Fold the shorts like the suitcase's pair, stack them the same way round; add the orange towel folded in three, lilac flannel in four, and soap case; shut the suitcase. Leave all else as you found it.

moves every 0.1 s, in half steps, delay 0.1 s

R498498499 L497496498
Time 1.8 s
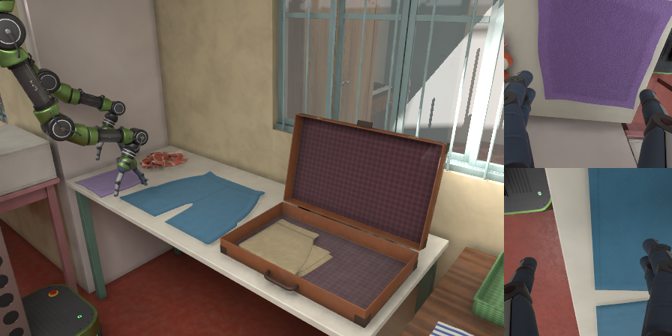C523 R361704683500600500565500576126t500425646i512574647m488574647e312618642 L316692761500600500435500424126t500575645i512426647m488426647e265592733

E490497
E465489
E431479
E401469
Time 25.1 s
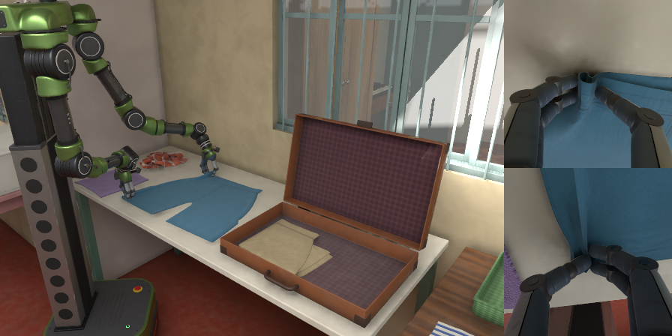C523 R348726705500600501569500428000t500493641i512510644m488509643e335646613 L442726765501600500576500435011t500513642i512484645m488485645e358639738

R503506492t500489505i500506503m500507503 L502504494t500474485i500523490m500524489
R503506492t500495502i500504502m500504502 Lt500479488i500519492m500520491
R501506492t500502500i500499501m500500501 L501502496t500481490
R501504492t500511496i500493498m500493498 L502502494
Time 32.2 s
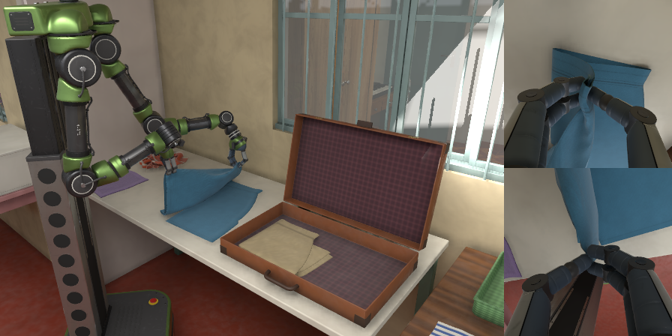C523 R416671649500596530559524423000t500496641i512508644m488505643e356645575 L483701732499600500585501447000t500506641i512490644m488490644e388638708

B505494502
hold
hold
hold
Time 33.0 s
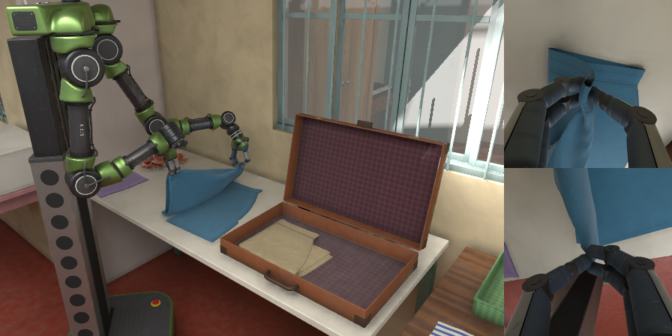C523 R417671649500596529559524423000t500496641i512508644m488505643e357645574 L484701732499600500585500447000t500506641i512490644m488490644e390638707

hold
hold
hold
hold
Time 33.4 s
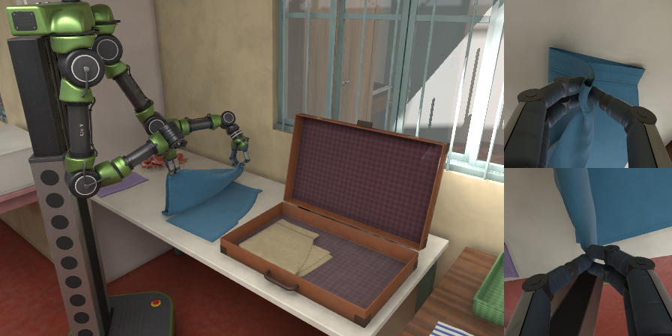C523 R417671649500596529559523423000t500496641i512508644m488505643e357645574 L484701732500600500585500447000t500506641i512490644m488490644e390638707

hold
hold
hold
hold
hold
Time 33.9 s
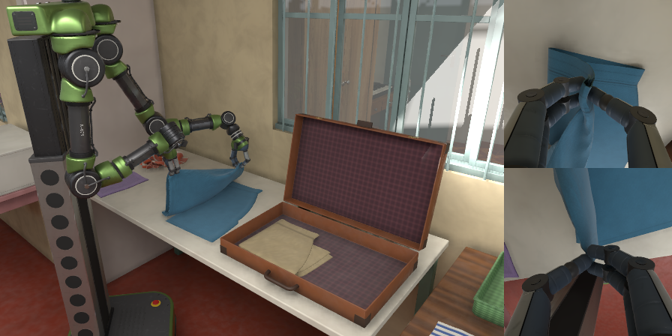C523 R417671649500596529559523423000t500496641i512508644m488505643e357645574 L484701732500600500585500447000t500506641i512490644m488490644e390638707

hold
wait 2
R505502493 L499500497502500501500
R513508486 L502500496504500502500
R523516477 L503502493507500503500
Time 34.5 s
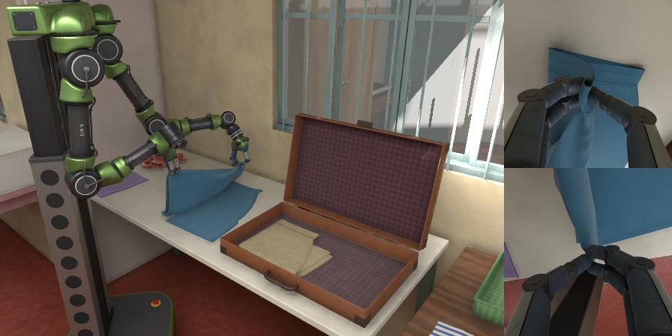C523 R418671648500596529560523423000t500496641i512508644m488505643e357645574 L484702732499600501585501447000t500506641i512490644m488490644e390638707

R530520472502500501500 L506504492509500504500
R534524467 L507508490509500504500
R536526468 L508508492509500504500
R536526468 L508510491509502504500
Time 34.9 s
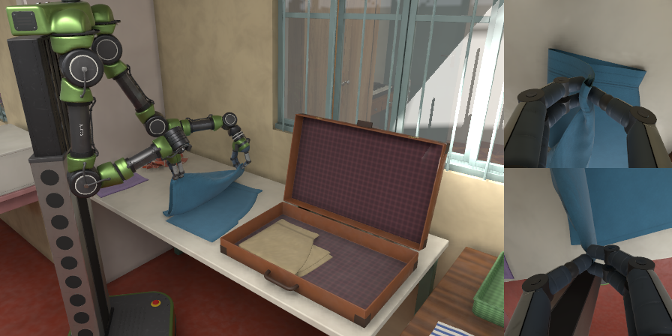C523 R424676643500595530559525423000t500496641i512508644m488505643e358646576 L485703731496600506585506448000t500506641i512490644m488490644e392637706

R535526469501500498500 L508510491511502505500
R533528469 L508510491511500505500
R533530469 L508510491511500505500
R533532469502500501500 L508510491511500505500
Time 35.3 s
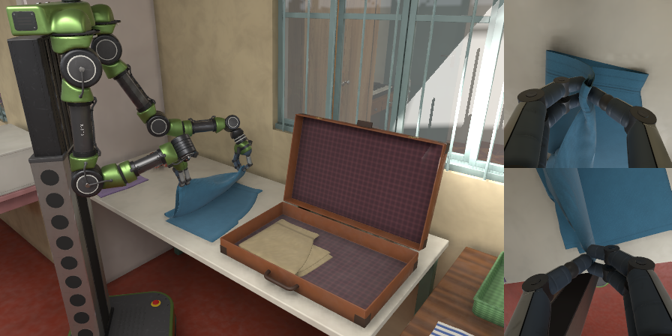C523 R430680638500595531559525423000t500496641i512508644m488505643e360646579 L487705730494599512584512448000t500506640i512490644m488490644e394636705

R532532470 L509512489511502505500
R532534470 L509512489509502504500
R532534472500498500500 L509514489509500504500i500519491
R532534472497498501500 L509512489511500505500
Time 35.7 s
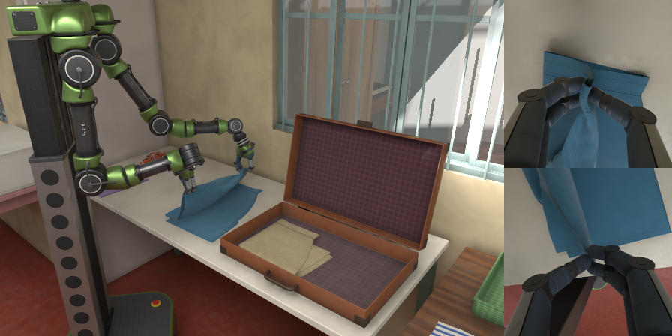C523 R436686633499595532559526424000t500496641i512508644m488505643e364646581 L489707728491598518583518448000t500506640i512490644m488490644e397635703

R529536473497496501500 L509514489511500505500
R529538473497496503500 L509514489511502505500m500520490
R529538473 L509516489509502504500
R528538475498498504500 L511516490509502504500
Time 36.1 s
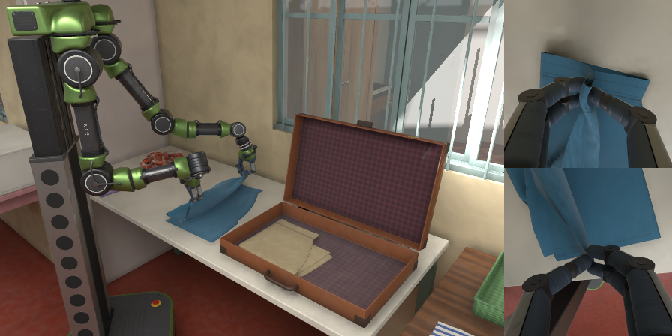C523 R442693629497595531561526425000t500496641i512508644m488505643e370647582 L491710726488596525583524449000t500506640i512490644m488490644e401633702

R526540474499498502500 L509518489511500505500
R526540476499496502500 L509518489511500505500
R526542476497496501500 L509518489509500504500
R525542478 L511518490509502504500
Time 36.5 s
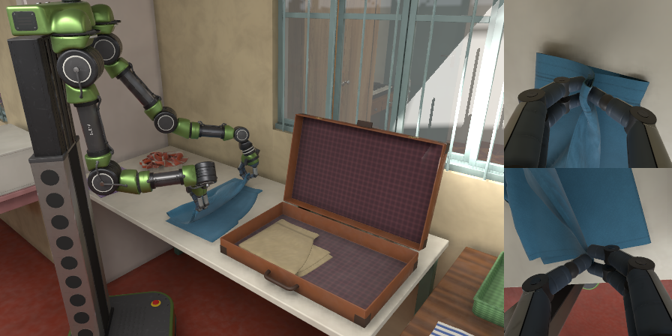C523 R447701624495595530562527426000t500496641i512508644m488505643e376646583 L493714725485594531582530450000t500506640i512490644m488490644e406630701

R522542479497498501500 L511518490509502504500
R519536482499498502500 L507516490509502504500
R513526486499498502500 L506510492
R506514492 L502504494504500500500
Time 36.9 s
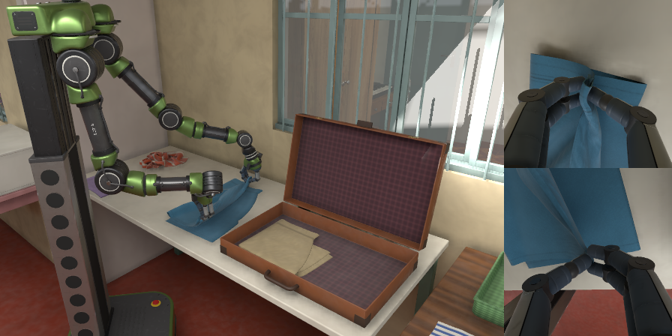C523 R451709620493595529563527427000t500496641i512508644m488505643e381646583 L495718723483591537580535451000t500506640i512490644m488490644e411626700

hold
hold
hold
hold
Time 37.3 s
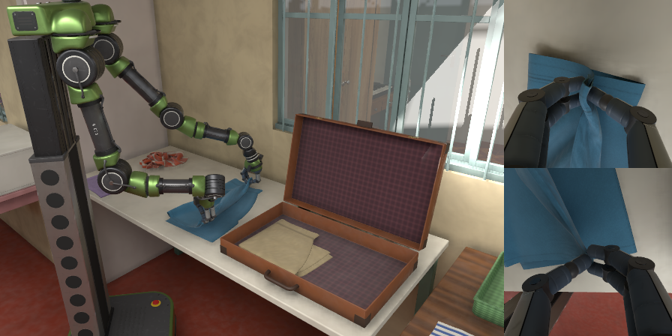C523 R452709620493595529563527427000t500496641i512508644m488505643e382646583 L495718723483591537580535452000t500506640i512490644m488490644e412626699

hold
R502504496 L501500498
R503508493497498501500 L502500496498500499500
R505512489 L502502494
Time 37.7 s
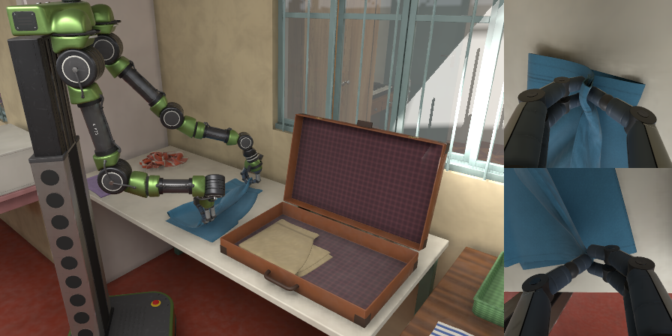C523 R452710619493596528563526427000t500496641i512508644m488505643e382646583 L495718722483591537580535452000t500506640i512490644m488490644e412626699

R505516485497496501500 L503504493496502498500
R505518483 L505504493497502497500
R507520483497496501500 L506502492
R507520483 L506504492497500497500
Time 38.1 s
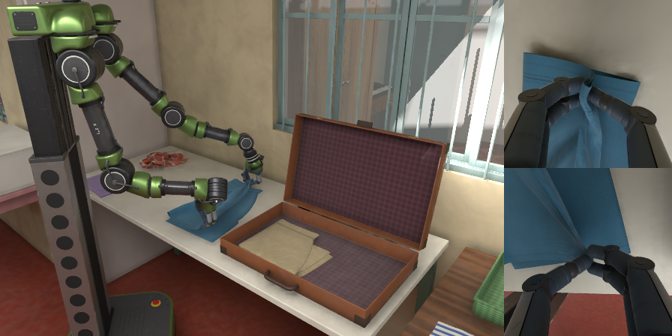C523 R454713617492596527564526428000t500496641i512508644m488505643e385645583 L497719721484592536580533451000t500506640i512490644m488490644e413625699

R507520483497496501500 L506504492
R507520483496496500500 L505504493497502497500
R509520484494494499500 L505504493497502497500
R509520484494496499500 L505504493497502497500
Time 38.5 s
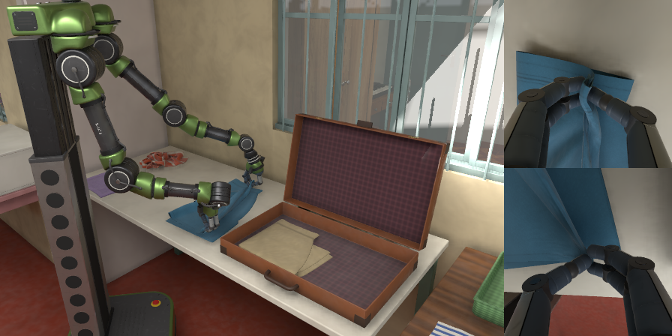C523 R455718614490597524566524429000t500495641i512508644m488505643e389645583 L498721719486593534581530449000t500506640i512490644m488490644e415623699

R509520484492496499500 L505504493t500479488
R508516486494496499500 L505502493499502497500
R504512491494496499500 L502502494498502499500
R501506494
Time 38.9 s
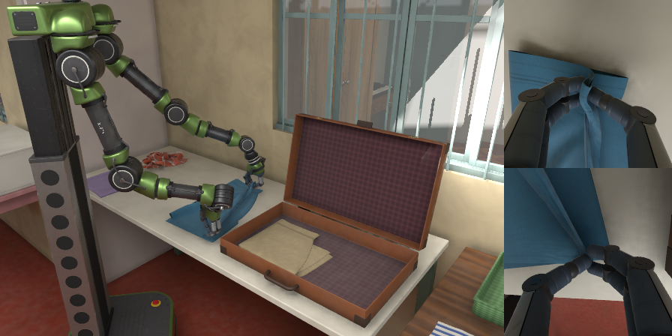C523 R457721612490597521568522430000t500495641i512508644m488505643e392644583 L499722718487593533580529448000t500506641i512489644m488490644e417621699

hold
hold
hold
R498498499498500499500t500521487i500482491m500485492 L497496501497500497500t500480488i500519491m500519491
R498498499497500497500t500512493i500489495m500492496 L497496501496500494500t500489495i500511496m500511496
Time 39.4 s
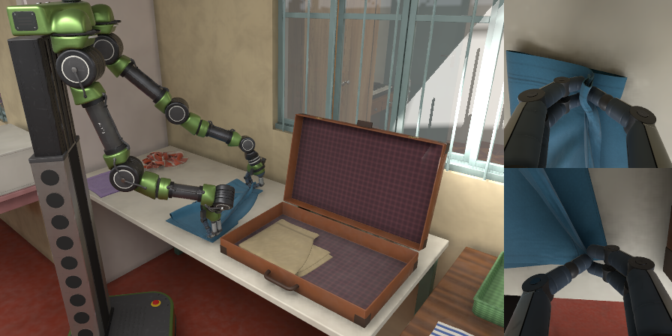C523 R457721611490598520568521430000t500495641i512508644m488505643e392644583 L500722718488594532581528448000t500506641i512489644m488490644e418621700

R498498499495500496500t500490502i500508501m500510502 L497494501494500493500t500511503i500493501m500492501
R498498499495500496500t500488504i500508502m500511503 L497494501492500492500t500513504i500492502m500492502
R498496499495500496500t500478504i500518502m500520503 L497496501492500494500t500523504i500483502m500482502
R498496499495500496500t500480503i500517502m500518502 L496498500492500494500i500486501
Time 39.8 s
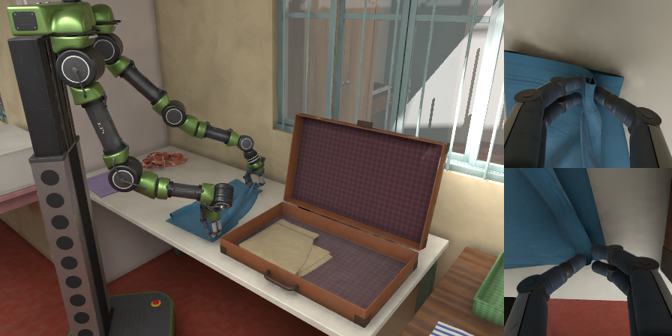C523 R457721611492598517569518429016t500483645i512516646m488516646e391644583 L500721718492596528582523447022t500520645i512481646m488481646e414624700

R498496499495500496500t500488501i500512501m500512501 L496496498492500494500t500510501i500491500m500491500
R498498499495500496500 L496496498492500492500t500502500m500497500
R500498500496502494500 L498494499492500492500i500499500
R500498500496502494500 L496496498494500493500
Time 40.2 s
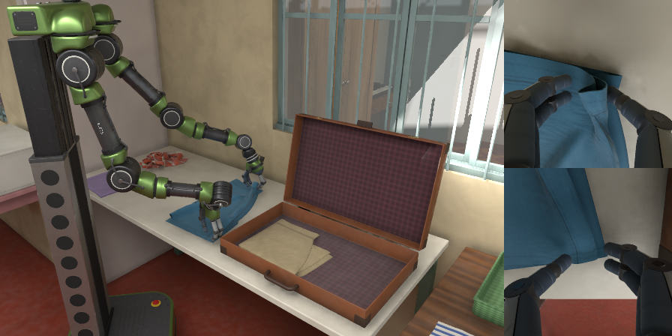C523 R457721611495599514569514429040t500471646i512528647m488528647e389645584 L500721718496597523582517446040t500529645i512472646m488472647e410627701

R500498500495500496500 L498496499494502493500
R498498499495500496500 L498496499492502492500
R498496499495500496500 L498498499492500494500
R498496499495500496500 L498496499492500494500
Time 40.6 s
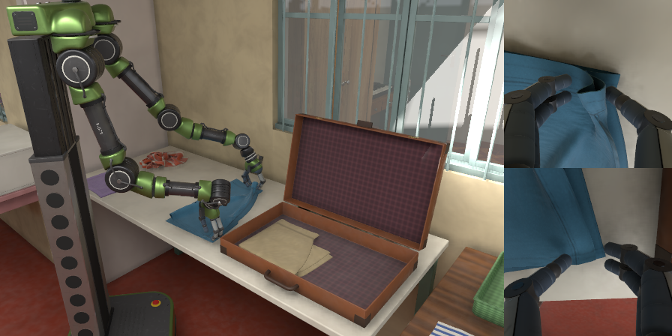C523 R458721611498599511569509428040t500471646i512528647m488528647e387645584 L500721718500598518583510445040t500529645i512472646m488472647e408629702

hold
hold
hold
hold
R498498499499500497500 L504498495502500496500
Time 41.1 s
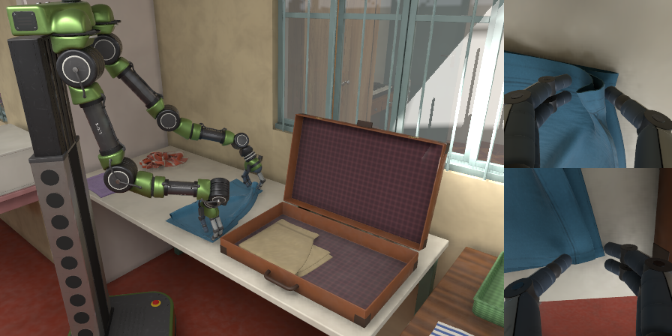C523 R458720611499600510569508428040t500471646i512528647m488528647e387645584 L500721718501599517583508444040t500529645i512472646m488472647e407629702

R498494499 L509498489503500493500
R498488499497500497500 L517498481503500488500
R498480499497502497500 L522498475502502486500
R498476499498502495500 L527498473503502484500
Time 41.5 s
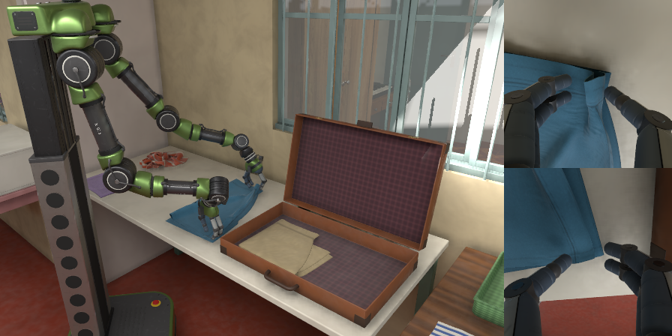C523 R458719611501600508569506428040t500471646i512528647m488528647e385645584 L503720715507598518583504444040t500529645i512472646m488472647e407630701

R497472501498500495500 L528498471504502486500
R496468500499500493500 L528494471503502488500
R495464502501500494500 L525492472502502490500
R495460502501500494500 L519486476502500490500
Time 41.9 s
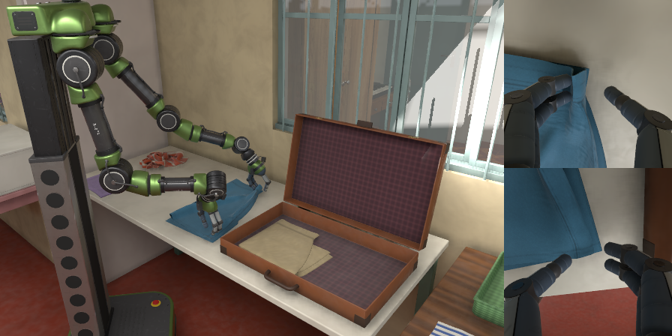C523 R458713611505600508569502428040t500471646i512528647m488528647e382646583 L509720710515597520582499443040t500529645i512472646m488472647e408629698

R494460504501500494500 L511480481
R495464502502500494500 L500470485502500496500
R495472502 L492462488
R495478502 L486460487501500498500
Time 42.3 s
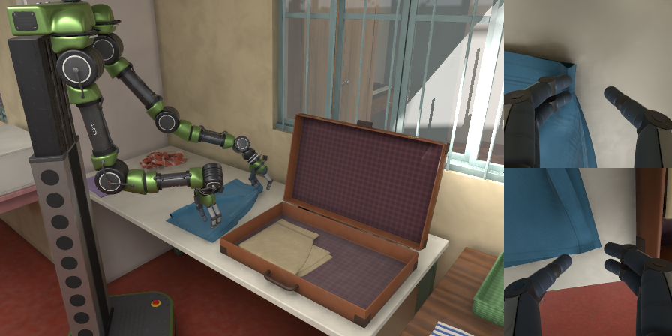C523 R457707611508599509569501428040t500471646i512528647m488528647e379646583 L510716707518596521582497443040t500529645i512472646m488472647e405631697

R495482502503500499500 L486460487
R495484502 L486460487
R496484500 L488460488
R497486501501500498500 L489460486
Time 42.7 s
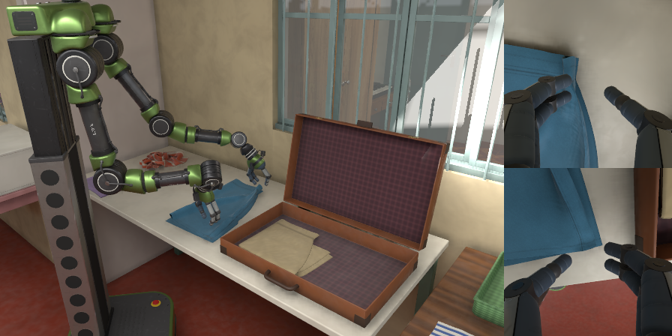C523 R456704612508599510569501428040t500471646i512528647m488528647e378646583 L508709705518596521582497443040t500529645i512472646m488472647e399635695

R497486501 L488462488
R497488501 L490466489
L491472492
hold
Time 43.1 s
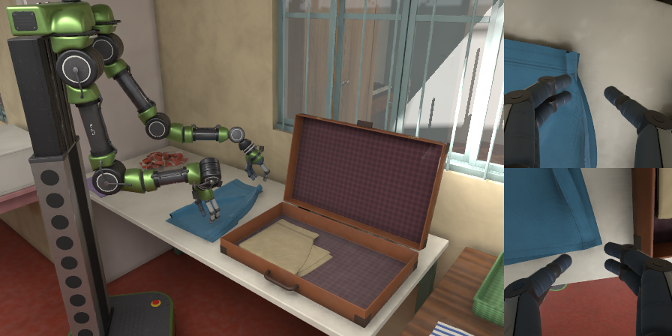C523 R456702612509599510569501428040t500471646i512528647m488528647e377646583 L506703703518596521582497443040t500529645i512472646m488472647e396636694

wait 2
R498498499
hold
R498498499501500498500 L497496501
R502498501502496494500 L495496507504506500500
